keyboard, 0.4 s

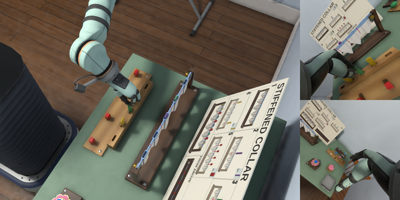R -358 521 75, 0 100 0, 88 0 -48, 81, tips 13 -10 103, 18 89 104, 3 90 105. L -62 819 414, 7 100 -4, -92 8 37, 0, tips 13 -32 105, 14 -44 105, 5 -37 63. Camera 904, 0 89 46, 100 0 0

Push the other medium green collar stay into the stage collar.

L> r15 thumb 1 -5 -3 index 2 6 -3 middle 0 0 -3
